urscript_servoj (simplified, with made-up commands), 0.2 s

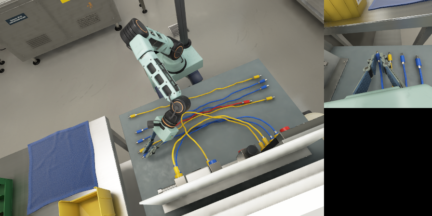R joints -111 -32 -116 104 -86 71 108, 500 -375 61, 14 -76 -63, -98 -18 0, 13. Torso joints 89. Camera 803 -270 934, -47 5 -88, 45 87 -19
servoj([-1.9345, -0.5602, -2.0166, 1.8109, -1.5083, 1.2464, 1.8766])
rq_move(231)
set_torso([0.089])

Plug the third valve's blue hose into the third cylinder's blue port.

servoj([-1.7913, -0.4381, -1.8784, 1.8725, -1.4268, 1.1428, 1.7528])
rq_move(255)
